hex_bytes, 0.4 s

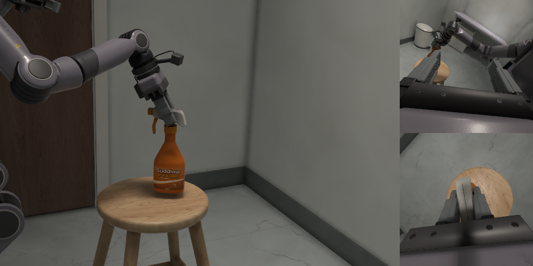R -56 435 1421, 47 88 -4, -9 1 -100, 28. L -443 188 1681, 62 7 -78, -73 -31 -61, 94. Camera 1097, 1 32 95, 100 -4 0

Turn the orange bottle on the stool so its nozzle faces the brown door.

78E8867C864B804B32D1A800800800800800800000
